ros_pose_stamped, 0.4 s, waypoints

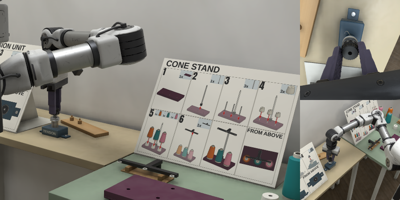R 642 151 85, 0 0 -100, -93 -36 -1, 28. Camera -497 -917 479, 83 52 -23, 54 -84 4
pose: {position: {x: 0.6421, y: 0.1511, z: 0.0853}, orientation: {x: -0.823, y: 0.567, z: -0.001, w: 0.003}}
gripper: {position: 0.0283}

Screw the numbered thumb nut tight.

pose: {position: {x: 0.6431, y: 0.1512, z: 0.0853}, orientation: {x: -0.737, y: 0.676, z: -0.001, w: 0.003}}
gripper: {position: 0.0168}
